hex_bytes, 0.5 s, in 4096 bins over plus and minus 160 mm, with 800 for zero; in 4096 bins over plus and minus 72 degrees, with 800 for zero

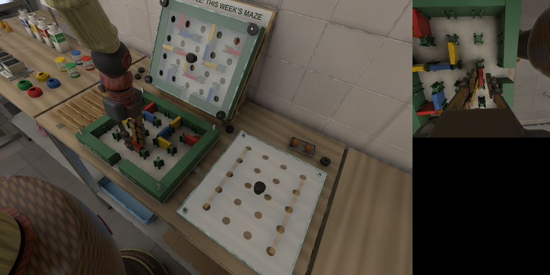R -203 531 430, -1 100 -7, -57 -6 -82, 24. Base. Camera 1453, 4 76 65, 100 -5 0

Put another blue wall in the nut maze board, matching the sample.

7FF7F6786800800800C27800800800
